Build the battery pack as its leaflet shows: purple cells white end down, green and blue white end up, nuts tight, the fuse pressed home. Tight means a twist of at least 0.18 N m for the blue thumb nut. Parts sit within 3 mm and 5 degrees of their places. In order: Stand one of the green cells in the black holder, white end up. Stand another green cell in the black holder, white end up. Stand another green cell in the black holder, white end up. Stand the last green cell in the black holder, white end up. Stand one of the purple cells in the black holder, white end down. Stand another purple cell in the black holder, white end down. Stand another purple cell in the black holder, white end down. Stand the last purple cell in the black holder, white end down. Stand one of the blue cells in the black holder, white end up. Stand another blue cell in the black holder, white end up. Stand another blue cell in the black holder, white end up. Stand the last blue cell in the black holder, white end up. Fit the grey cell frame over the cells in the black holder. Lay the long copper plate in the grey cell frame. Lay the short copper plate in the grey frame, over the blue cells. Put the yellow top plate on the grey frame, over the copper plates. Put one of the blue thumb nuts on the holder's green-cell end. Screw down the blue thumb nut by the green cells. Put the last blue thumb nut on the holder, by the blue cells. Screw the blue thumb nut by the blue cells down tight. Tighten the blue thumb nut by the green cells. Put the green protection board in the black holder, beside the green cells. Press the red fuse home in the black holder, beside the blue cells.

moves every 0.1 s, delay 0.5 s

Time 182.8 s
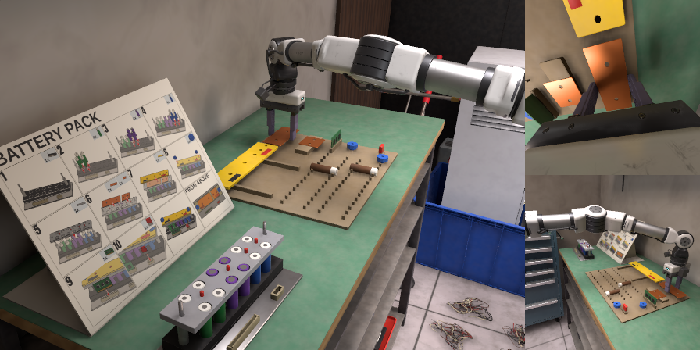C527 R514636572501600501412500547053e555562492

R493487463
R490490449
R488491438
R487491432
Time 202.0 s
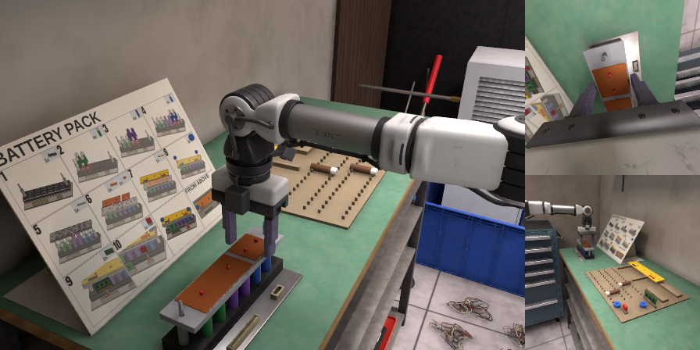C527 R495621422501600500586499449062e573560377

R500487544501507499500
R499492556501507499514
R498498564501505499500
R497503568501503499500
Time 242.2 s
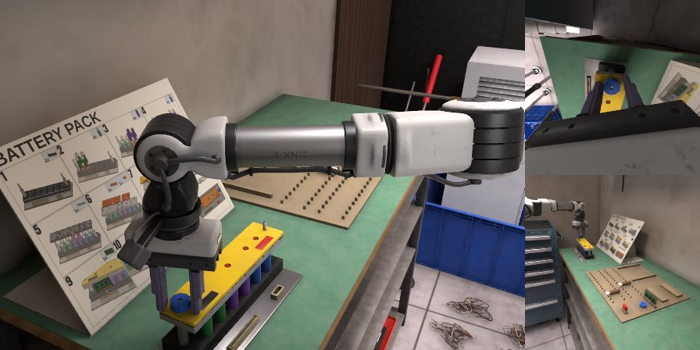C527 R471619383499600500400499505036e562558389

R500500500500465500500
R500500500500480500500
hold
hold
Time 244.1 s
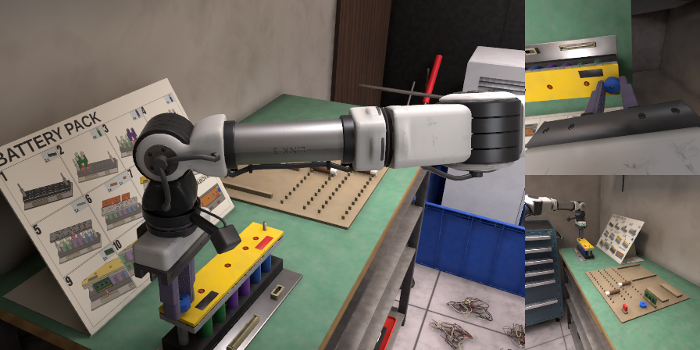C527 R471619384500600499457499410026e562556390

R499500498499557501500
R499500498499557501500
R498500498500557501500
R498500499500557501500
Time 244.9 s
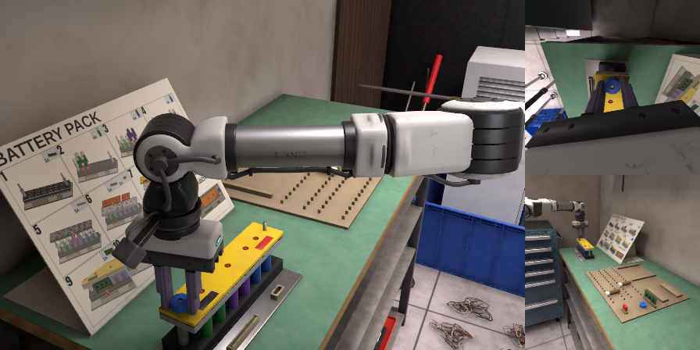C527 R472619384500600500406500533026e562559389

R499500499500556501500
R499500500500556501500
R499500500499556501500
R499500500499557501500
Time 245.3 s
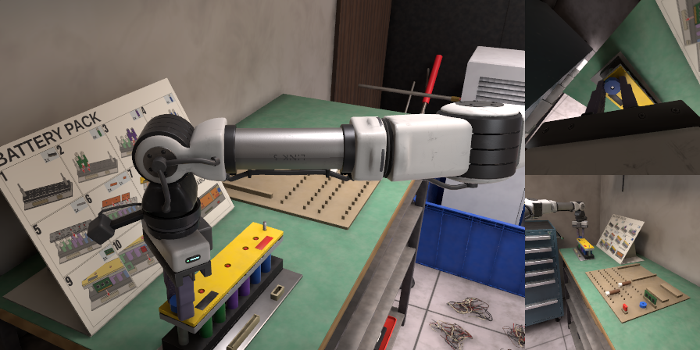C527 R472619384501600500458500591025e562560389

R499500499500557501500
R499500499500556501500
R499500499499556501500
R499500500499556501500
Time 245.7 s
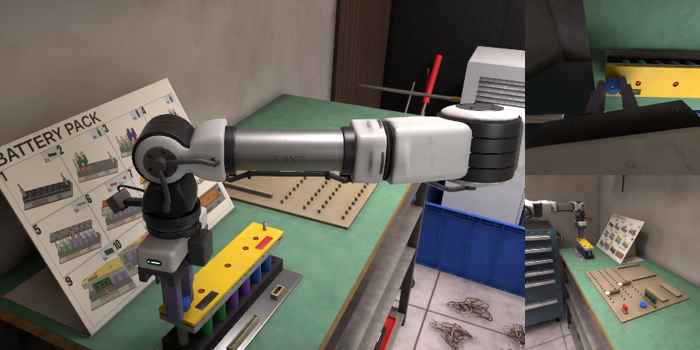C527 R472619384501600501537499593025e562561389

R499500500499556501500
R499500499500557501500
R499500499500557501500
R499500499500556501500
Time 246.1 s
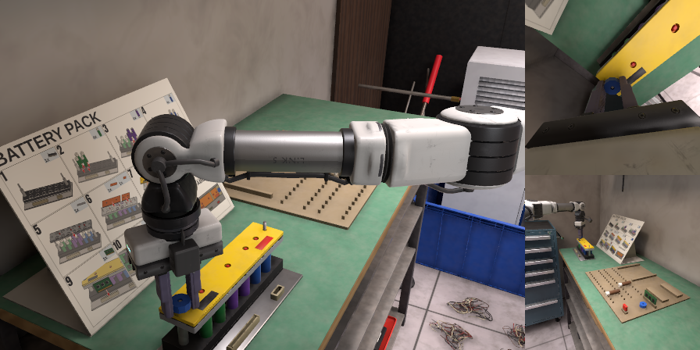C527 R472619384501600500592499538025e561561389

R499500499500554501500
R499500499500546501500
R499500499500536501500
R499500499500520501500
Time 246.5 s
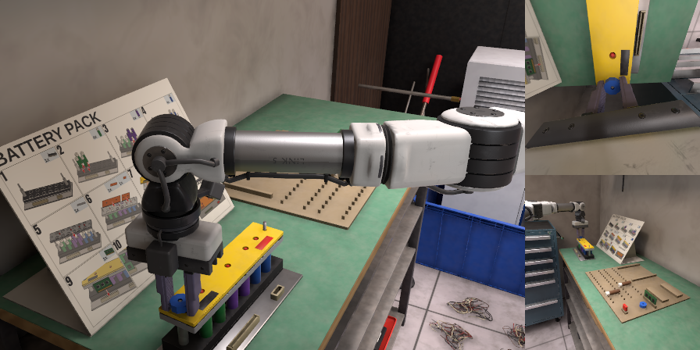C527 R472619384501600500592499460025e561562389

hold
R499500499500501501500
hold
hold
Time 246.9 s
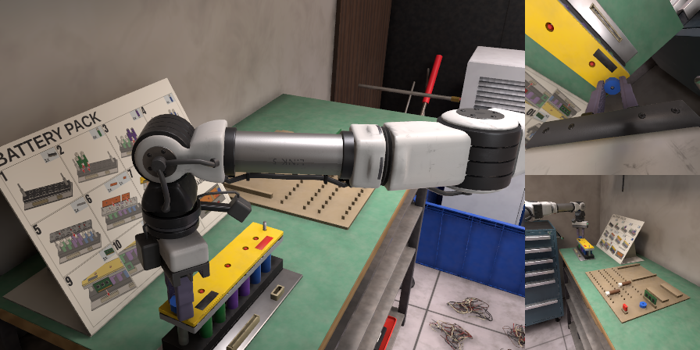C527 R472619384501600500540500408025e561562389

R500500500500500500500
hold
hold
hold
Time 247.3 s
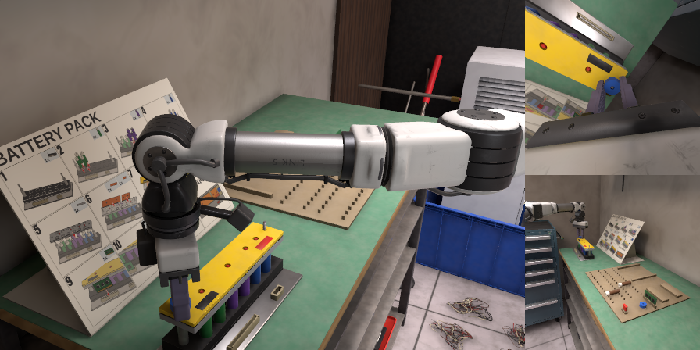C527 R472619384501600500523500403025e562562389

R500500500500500500511
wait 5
R500500500500499500500
R499500500500489500500
R499500500500477500500
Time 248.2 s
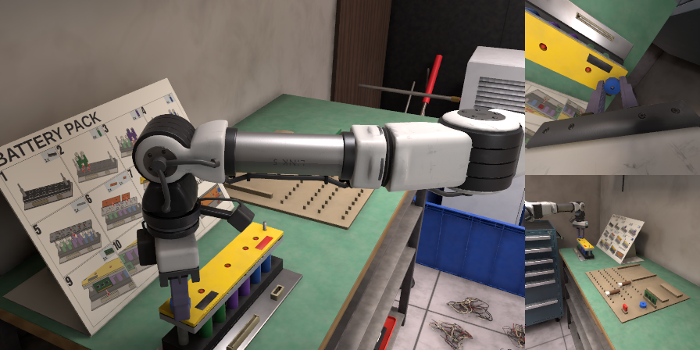C527 R472619384501600500522500402030e562562389

R499500500500463500500
R500500499500451500500
R500500499500445500500
R500500500500444500500
R500500500500444500500
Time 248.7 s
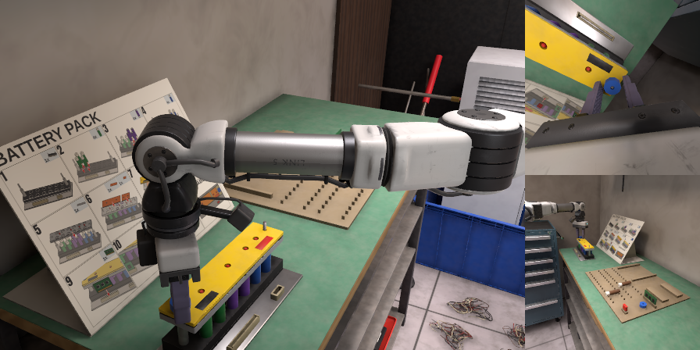C527 R471619384501600500527500404036e562562389

R500500500501444500500
R500500500501444500500
R500500500500443500500
R500500500500443500500
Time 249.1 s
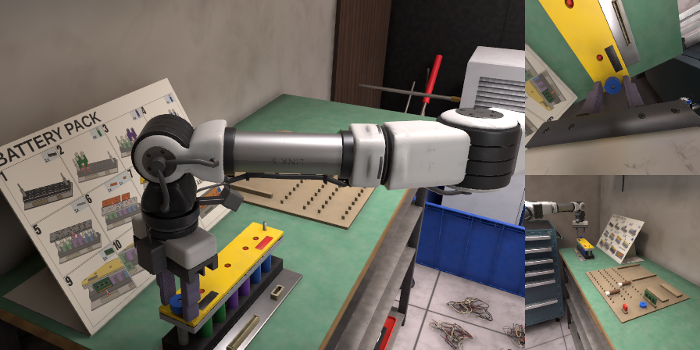C527 R471619383501600500579499439036e561562389

R500500500500444500500
R500500500501444500500
R500500500501444500500
R500500500500444500500
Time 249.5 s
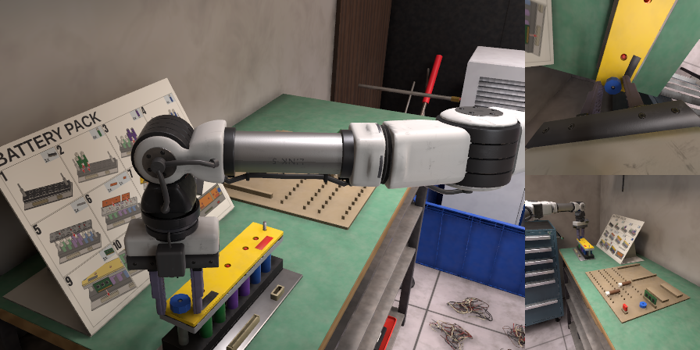C527 R471619383501600500599499514036e561562389

R500500500500444500500
R500500500500444500500
R500500500501443500500
R500500500501443500500
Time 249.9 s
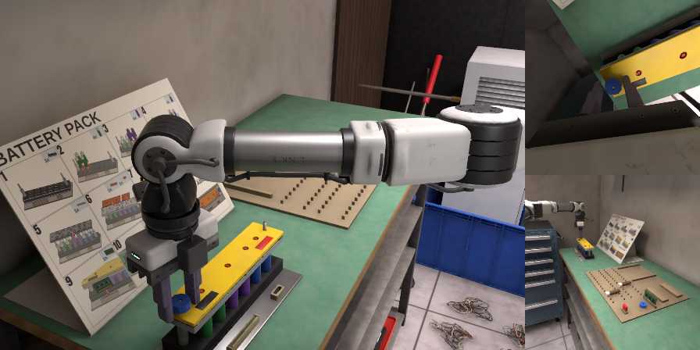C527 R471619384500600500559500581036e561561389

R500500500500444500500
R500500500500444500500
R500499501501444500500
R500500500501444500500
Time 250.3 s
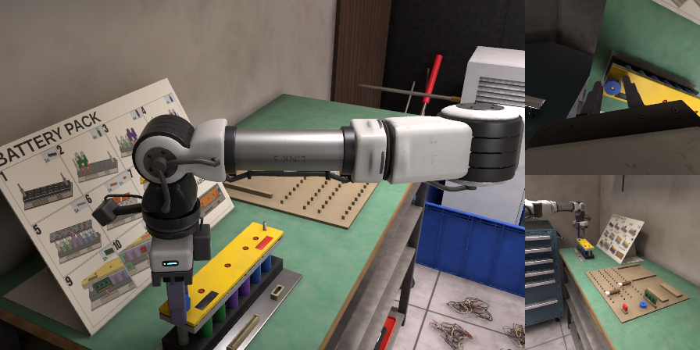C527 R471619383500600500483500598036e562560389

R500500500500444500500
R500500500500444499500
R500500500501444500500
R500500500501443500500
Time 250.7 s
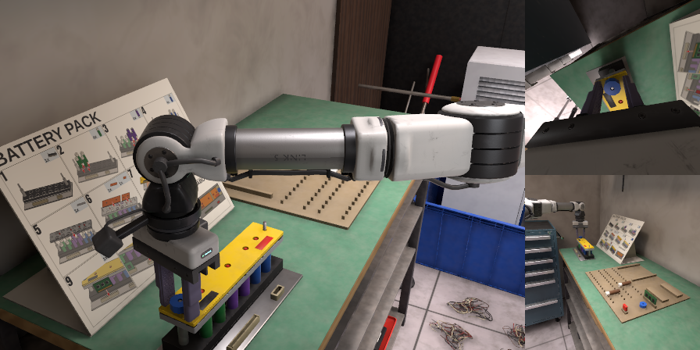C527 R471619384500600500417500556036e562559389

R500500500501444500500
R499499500500452500500
R500500500500462500500
R500500500500477500500
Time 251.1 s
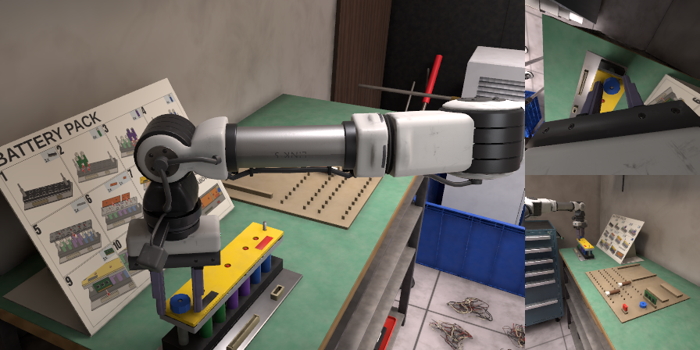C527 R471619384500600500402500479036e562558389

hold
hold
R500500500500500500481
hold
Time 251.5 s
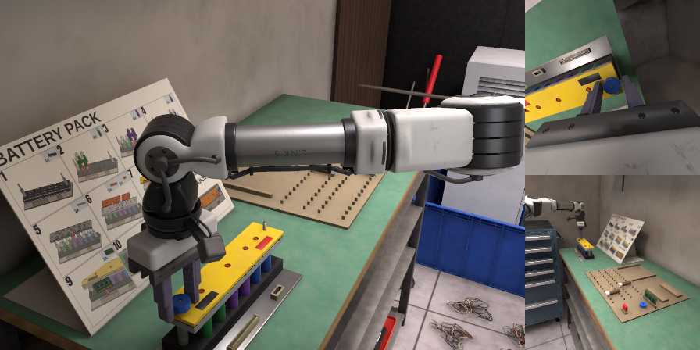C527 R471619383499600500444499417036e562557389

hold
hold
hold
hold
hold
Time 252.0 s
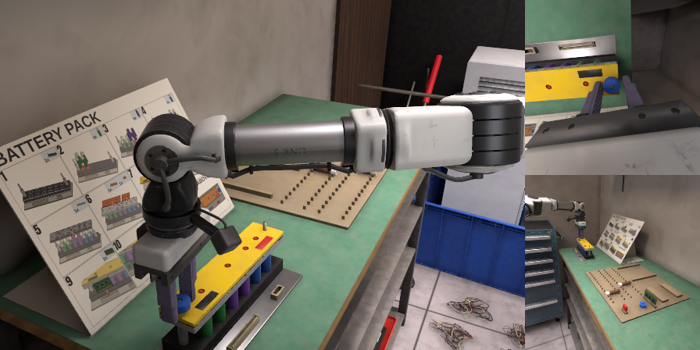C527 R471619383499600499462499408036e562557390

hold
R500500499500512500500
R500500499500526500500
R500500499500541500500
R500500499499551500500
R500500499499556500500
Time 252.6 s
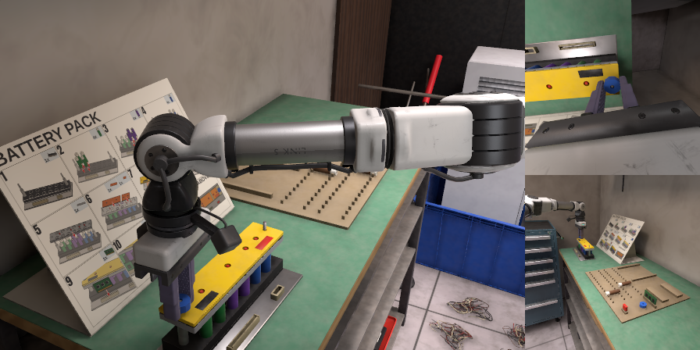C527 R471619384499600499462499408026e562557390

R500500498499557500500
R499500498499557501500
R499500498499557501500
R499500498499556501500
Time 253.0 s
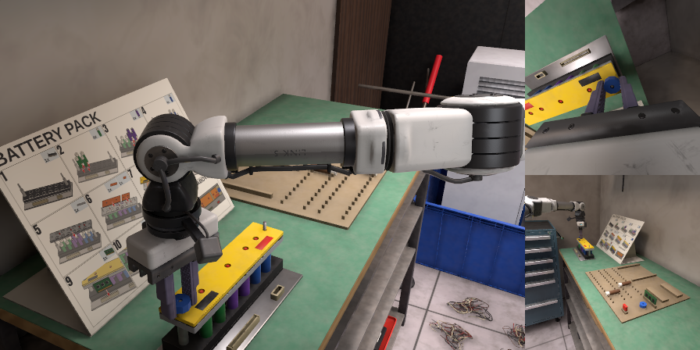C527 R471619384500600500427500431026e562557389

R498500498499556501500
R498500498499557501500
R498500498499557501500
R498500499500557502500
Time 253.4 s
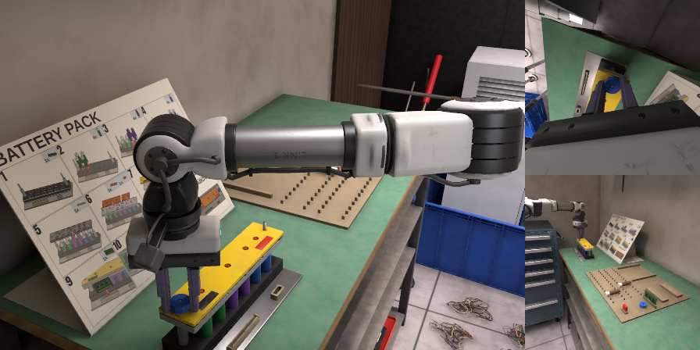C527 R472619384500600500400500504025e562558389

R497500499500557502500
R497500499500557501500
R497500499500557501500
R497500499500557502500
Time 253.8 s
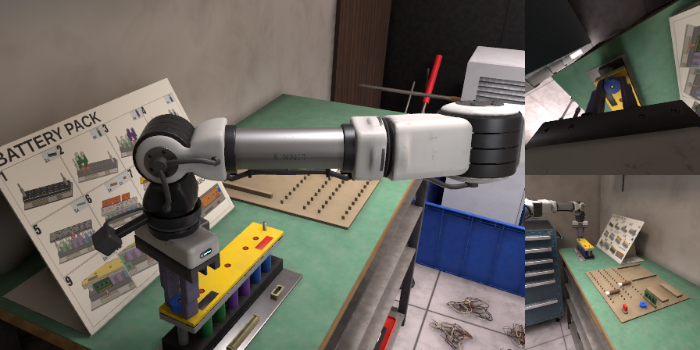C527 R472619384501600501433500575025e562560389

R497500500500557502500
R497500500500557501500
R498500500500557501500
R498500501500557501500
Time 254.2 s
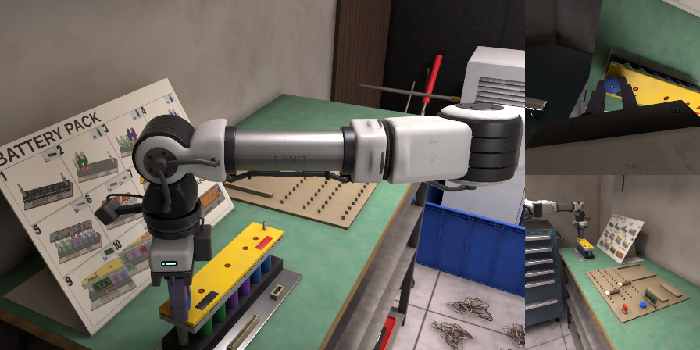C527 R472619384501600500507499600025e561560389

R498500501500557501500
R498500501500557501500
R498500501500557501500
R499500501500557501500
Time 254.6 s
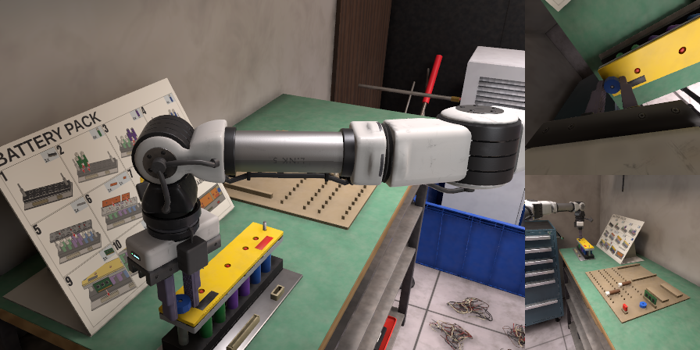C527 R472619383501600500577499564025e561561389

R499500501500557501500
R499501501500557501500
R500501501500555501500
R500501501500546501500
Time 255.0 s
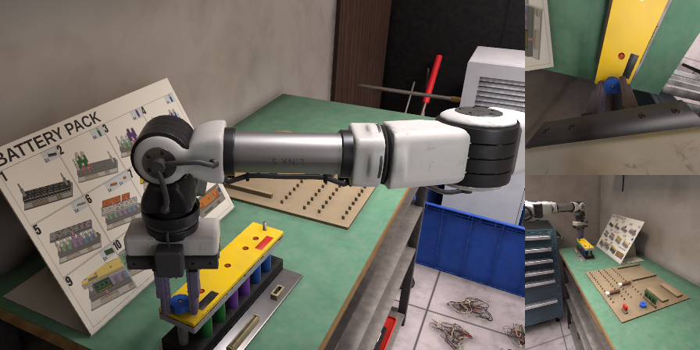C527 R472619383501600500599499489025e561562389

R500500500500535501500
R500500500500520500500
hold
R500500500500501500490
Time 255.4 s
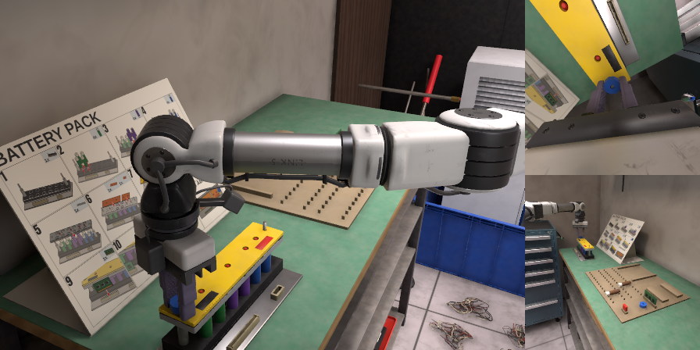C527 R471619383501600500561499421025e561562389

hold
hold
hold
hold
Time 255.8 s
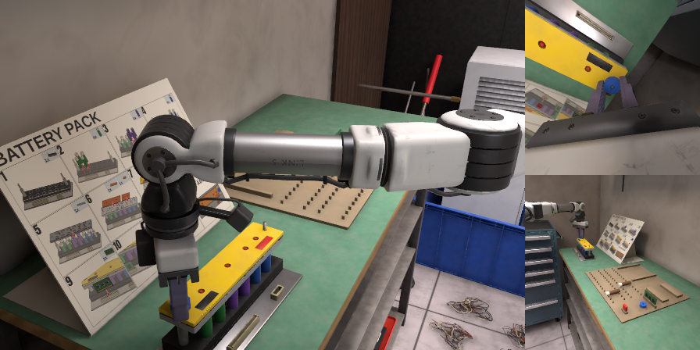C527 R471619383500600500523500403025e561563389

hold
hold
R500500500500500500511
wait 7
R500499500
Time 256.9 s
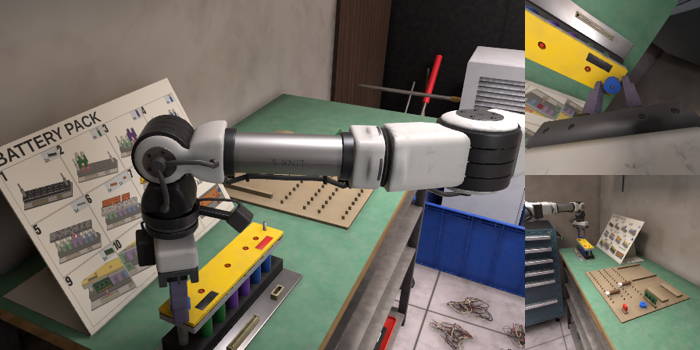C527 R471619383500600500522500403036e561563389

R500497500
R500492500
R501487500
R502483502500499500500
R503481505500498500500
R507483514500494500500
R513488524500490500500
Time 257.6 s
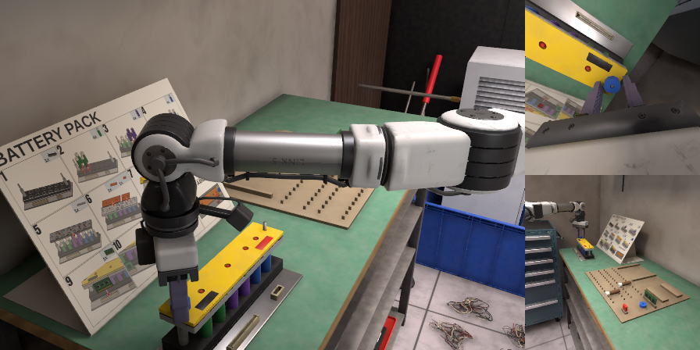C527 R471618383500600500522500403036e561562389

R521494538500485500500
R527499549500481499506
R531502557500478499500
R532502561501476499500
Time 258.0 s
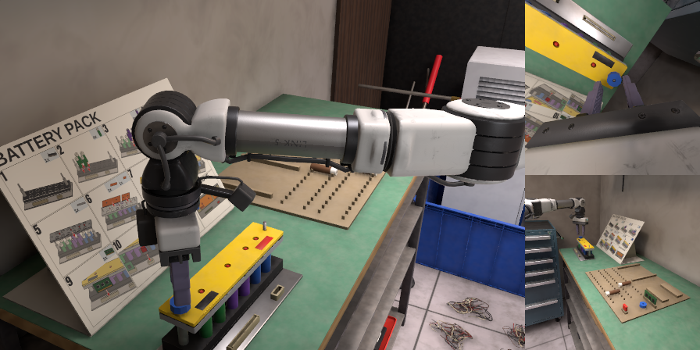C527 R472611385500600500525500403036e562559389

R533503563501475500500
R533503564501475499500
R533504563500475499500
R532504564500475499500
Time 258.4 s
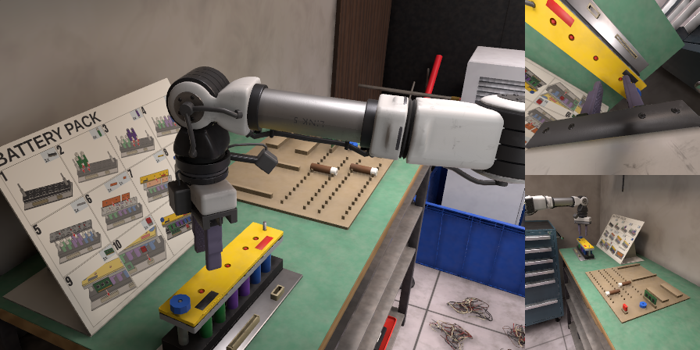C527 R482609401500600499546499411036e569556382

R532504564501475500500
R532504564501475500500
R532505564501475500500
R531505565501475500500
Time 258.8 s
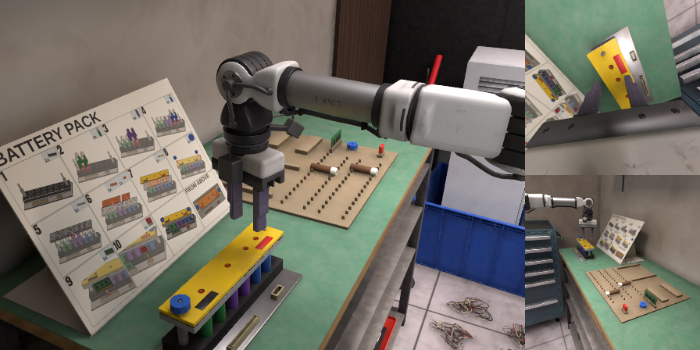C527 R495610427501600499574499433042e572553380

R531505565500475500500
R531505564500475500500
R531506564501475500500
R530506564501475500500
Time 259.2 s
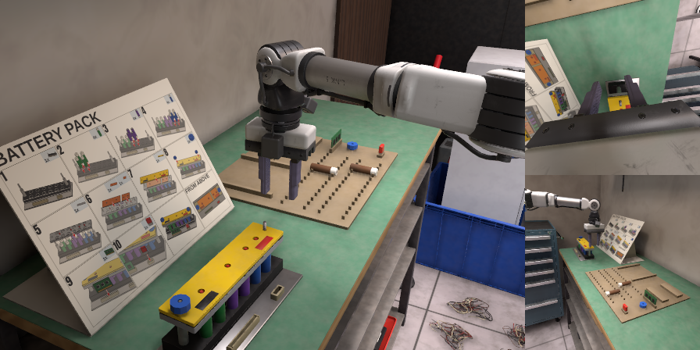C527 R509612452501600499593499463042e569549384

R530505564501475500500
R531505565501475500500
R531506565501475500500e478508551
R531507564501475500500e480512554
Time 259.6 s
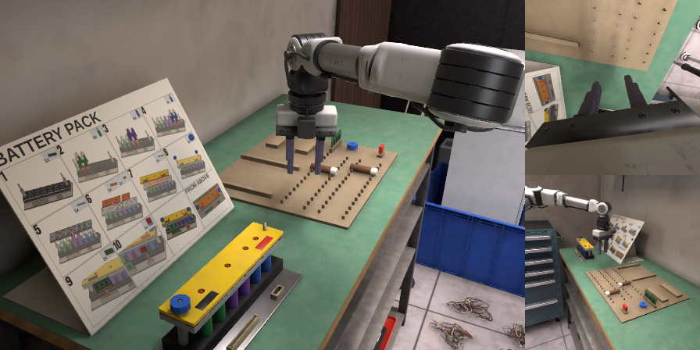C527 R522614478501600498600499497042e561545396

R530507564501475500500
R530506564500475500500
R531506564500475500500
R530507562501476500500
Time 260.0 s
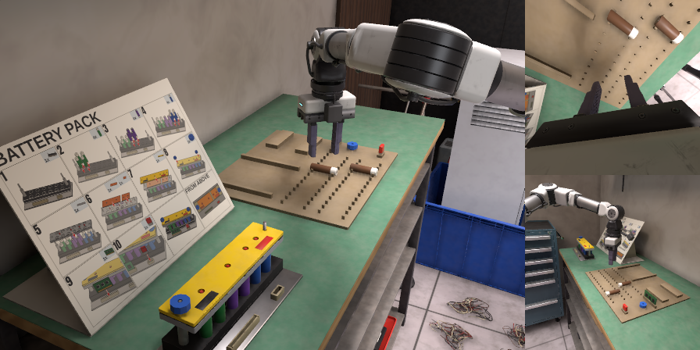C527 R535616505501600499595500532042e552541415

R527507556501479500500
R523509548501482500500
R516513534501487500500
R510516522501491501500
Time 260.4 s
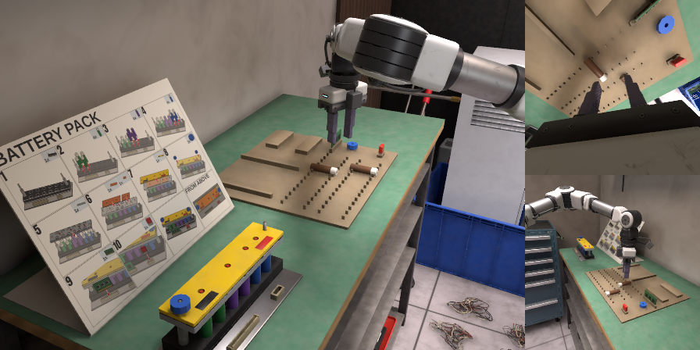C527 R548619531501600499577500563042e545544439

R504517510
R502515504
R500510500
R499505500
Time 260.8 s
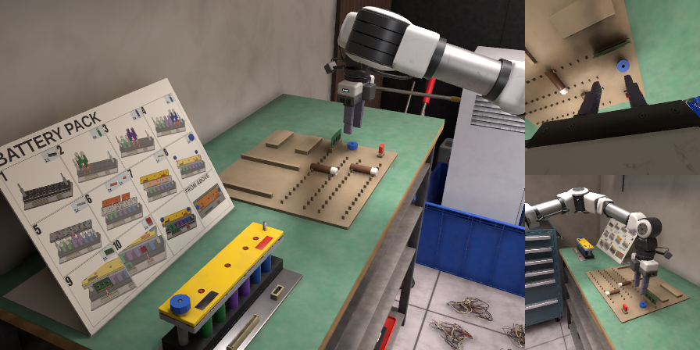C527 R559623552501600499556500583042e547545463

R499502500
R500501500
hold
hold
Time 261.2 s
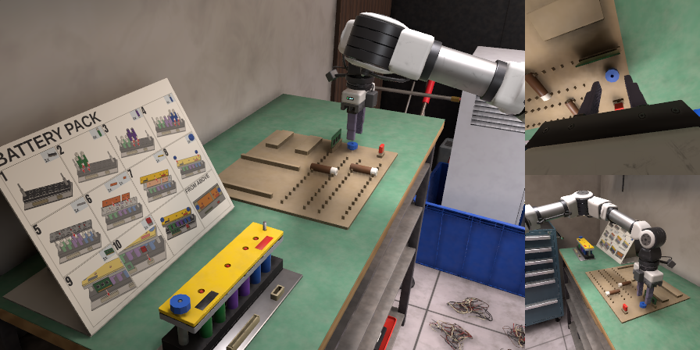C527 R561629556500600500552500586042e547549470

hold
R500501500
R500503500
R500508500
R500512501
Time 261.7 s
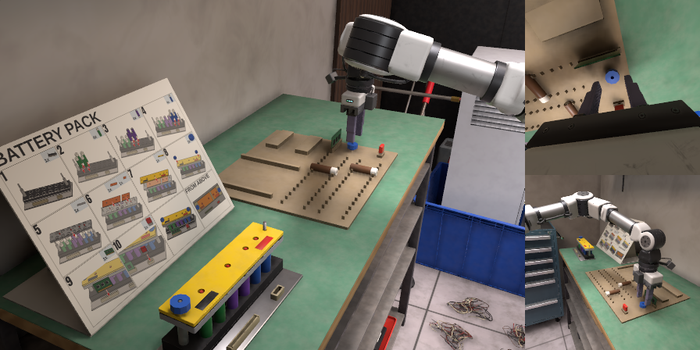C527 R560630556500600500552500586042e547549470

R499514501
R499514501
R499510500
R500506500
hold
